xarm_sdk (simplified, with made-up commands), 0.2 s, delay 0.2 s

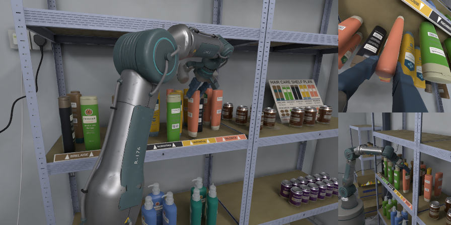R 485 -368 1226, 66 14 -73, -21 98 0, 38. Base. Camera -301 -26 1333, 93 -29 -22, -29 -96 1
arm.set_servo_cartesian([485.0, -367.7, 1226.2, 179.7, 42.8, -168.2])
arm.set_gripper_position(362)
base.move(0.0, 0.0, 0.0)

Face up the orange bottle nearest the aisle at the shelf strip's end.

arm.set_servo_cartesian([478.7, -396.3, 1228.2, 178.8, 42.6, -178.4])
arm.set_gripper_position(0)
base.move(0.0, 0.1, 0.0)
